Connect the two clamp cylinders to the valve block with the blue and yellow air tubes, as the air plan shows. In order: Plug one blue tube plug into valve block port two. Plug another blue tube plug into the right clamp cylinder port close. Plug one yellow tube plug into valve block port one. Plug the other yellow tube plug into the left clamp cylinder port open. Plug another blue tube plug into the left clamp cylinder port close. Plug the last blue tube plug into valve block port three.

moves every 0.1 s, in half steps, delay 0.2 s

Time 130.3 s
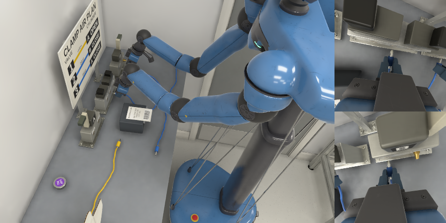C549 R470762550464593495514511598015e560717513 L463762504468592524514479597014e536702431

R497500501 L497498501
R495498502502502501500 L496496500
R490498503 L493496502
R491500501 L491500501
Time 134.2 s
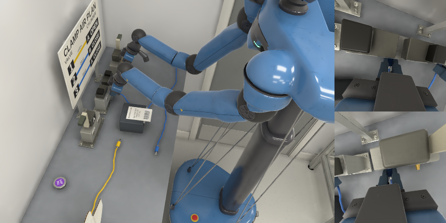C549 R463762551463593496515510598015e555714515 L456762505468592524515479597014e530695435

hold
hold
R501498498500500500516 L501498498500500500516
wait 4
R500500500 L502500501
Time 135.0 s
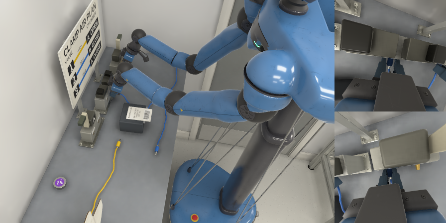C549 R463762551463593496515510598016e555714515 L456762505468592524515479597030e530695435

R500496500 L503496499
R508476497 L508476495500498500500
R512454485498504499500 L515458482501494498500
R513440460496516494500 L520448452503486497500
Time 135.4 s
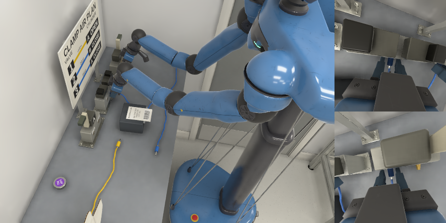C549 R463762551463593496515510598031e555714515 L456762505468592524515479597030e530696434

R511440431495526492500 L523450421504478495500
R509458409493532489500 L522462403504472495500
R505478397491534490500 L518474396504468495500
R504492393490534492500 L517484393505468493500
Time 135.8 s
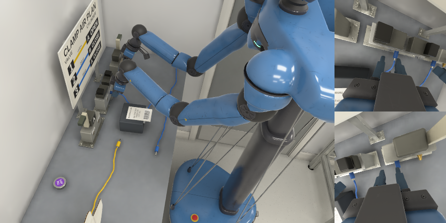C549 R466751543465594497526512596031e556716511 L460752495468592523505477597030e536705426

R504500393489536494500 L519490394507468494500
R504500394489536494500 L519496394506468496500
R504500393491536495500 L519500392504468495500
R503500390491536495500 L519500392504466495500
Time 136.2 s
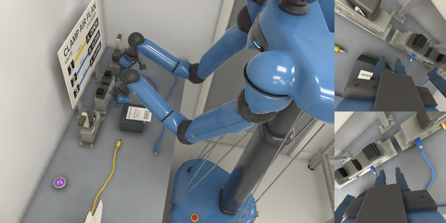C549 R466748519470596500551516584031e557718502 L464747472467592519481473594030e544715413

R503500390491534496500 L519500392504466495500
R502500392493534497500 L518500391504468495500
R504500394495536496500 L517500393503468497500
R504500394498538495500 L518500391503466497500
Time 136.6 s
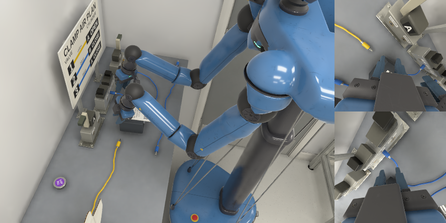C549 R467748496474597501572519566031e558718493 L468747449465593515457471585030e553721402

R504500394499538497500 L519500392503466497500
R504500393499536497500 L519500392503466499500
R504498393500536496500 L518498391503466499500
R504500394501536496500 L518498391503466499500
